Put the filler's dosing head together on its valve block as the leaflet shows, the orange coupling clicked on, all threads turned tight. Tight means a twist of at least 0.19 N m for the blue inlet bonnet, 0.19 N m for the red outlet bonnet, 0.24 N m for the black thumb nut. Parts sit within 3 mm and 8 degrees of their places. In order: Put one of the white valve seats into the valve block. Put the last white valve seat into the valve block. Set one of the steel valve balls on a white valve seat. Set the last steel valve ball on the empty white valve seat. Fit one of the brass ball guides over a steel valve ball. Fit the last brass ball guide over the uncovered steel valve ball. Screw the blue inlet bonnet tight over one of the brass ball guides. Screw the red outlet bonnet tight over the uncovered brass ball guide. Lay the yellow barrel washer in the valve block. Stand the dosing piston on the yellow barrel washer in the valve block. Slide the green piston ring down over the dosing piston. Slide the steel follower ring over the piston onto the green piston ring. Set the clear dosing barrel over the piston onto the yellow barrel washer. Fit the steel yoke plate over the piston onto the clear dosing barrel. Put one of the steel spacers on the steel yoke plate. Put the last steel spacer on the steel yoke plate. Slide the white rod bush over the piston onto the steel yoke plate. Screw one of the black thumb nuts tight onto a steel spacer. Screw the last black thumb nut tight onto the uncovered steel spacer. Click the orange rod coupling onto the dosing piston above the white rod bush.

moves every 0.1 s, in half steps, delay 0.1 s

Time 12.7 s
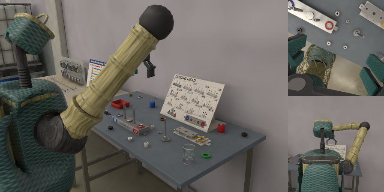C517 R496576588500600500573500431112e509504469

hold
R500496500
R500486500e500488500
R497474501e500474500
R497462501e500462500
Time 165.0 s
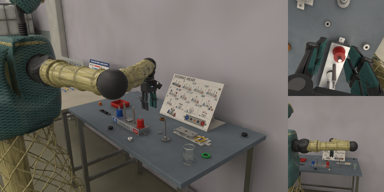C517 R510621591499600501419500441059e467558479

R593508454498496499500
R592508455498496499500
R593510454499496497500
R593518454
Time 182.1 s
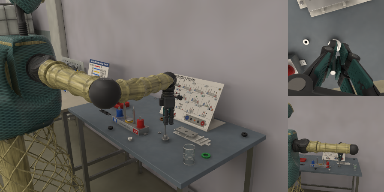C517 R529635570500600500508500400009e460564473

R467450536500492500500
R452446553500488500500
R442442565498486499500
R436436571498486499500
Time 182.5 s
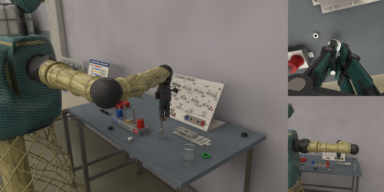C517 R522624578500600500515500401009e463561475

R434436575500486500500
R434436575500484500500
R436436576499484502500
R437436574499484502500
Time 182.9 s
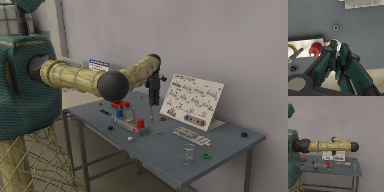C517 R508611592501600500526499404009e470554481

R436438571502486501500e529470534
R437444570502486501500e529470536
R437456570501484503500e535462547
R436468571501482503500e539456556
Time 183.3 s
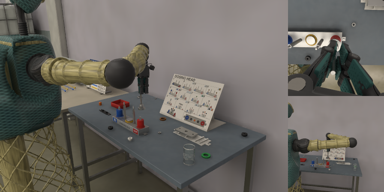C517 R493598608501600500537499407009e477545491

R440484569502484501500
R442494565500486500500
R449502553500488500500
R462514540502490501500
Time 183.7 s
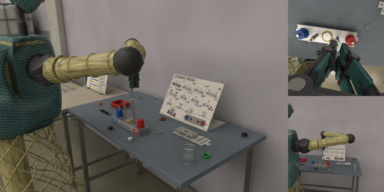C517 R480596622501600499547499412009e484537503

R479536523
R491558511
R497570505e509520508
R499568502e508526507
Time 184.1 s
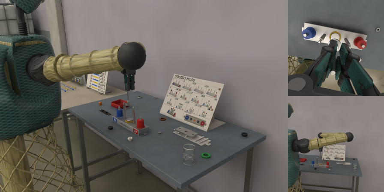C517 R476603626500600500550500413009e486537507

R497564501
R498558499
R500544500
R500526500
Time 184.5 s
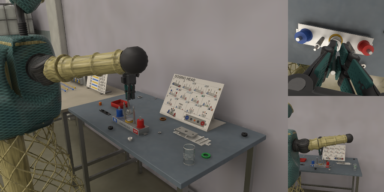C517 R476619626500600500550500414009e488542508

hold
R497500501
hold
hold
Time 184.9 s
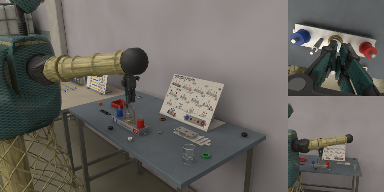C517 R476621626500600501550500414009e488542508

hold
hold
R498498499
hold
hold
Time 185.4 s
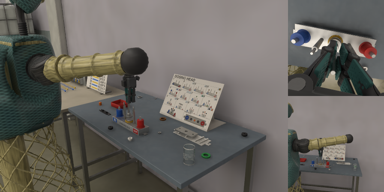C517 R476621626500600501550500414009e488542508

R500498500
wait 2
R500504500
R500512500
R500516500
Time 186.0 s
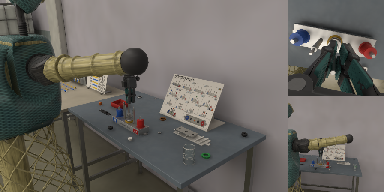C517 R477623626500600501550500414009e488542508

R500514500
R500508500
hold
hold
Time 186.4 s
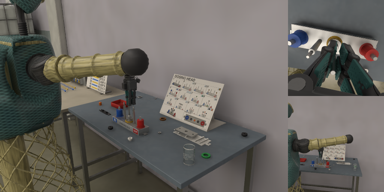C517 R477625626500600501550500414009e489543508

R499500502498500499509
hold
hold
hold
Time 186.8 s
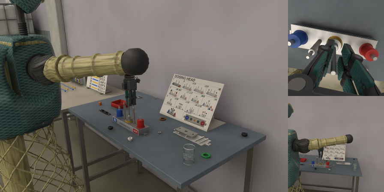C517 R477625626500600500550500413018e489543509

hold
hold
R499486502
R497472501
R497450501
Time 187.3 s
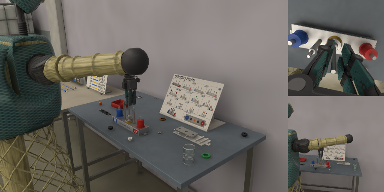C517 R477623626500600500550500414018e488542509

R500434500e492490486
R501434498499498502500
R504450493498498503540
R519470481497494505500
